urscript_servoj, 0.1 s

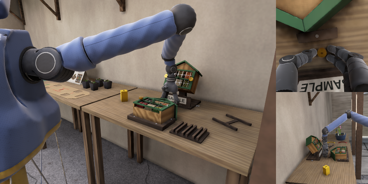R joints -18 112 -4 102 -63 15 62, 567 -754 22, 0 0 -100, 70 72 0, 28, tips 0 -26 176, 15 25 178, -15 25 178. Torso joints 590. Base. Camera -648 -688 480, 95 12 -28, 13 -99 -1
servoj([-0.3154, 1.9470, -0.0723, 1.7717, -1.1011, 0.2646, 1.0846])
rq_move(207)
set_thumb([0.000, -0.026, 0.176])
set_index([0.015, 0.025, 0.178])
set_middle([-0.015, 0.025, 0.178])
set_torso([0.590])
set_base([0.000, 0.000, 0.0000])

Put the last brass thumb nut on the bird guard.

servoj([-0.3178, 1.9468, -0.0717, 1.7714, -1.1000, 0.2632, 1.0847])
rq_move(220)
set_thumb([0.000, -0.022, 0.176])
set_index([0.015, 0.021, 0.178])
set_middle([-0.015, 0.021, 0.178])
set_base([0.000, 0.000, 0.0002])
